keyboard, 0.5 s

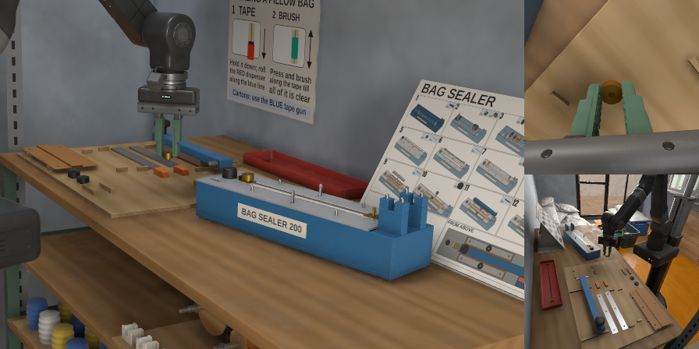R -168 355 1631, -1 100 0, -99 -1 11, 19. Base. Camera 461, 1 24 97, 100 -4 0

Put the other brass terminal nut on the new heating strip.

> d91 r17 s78 q18 x19
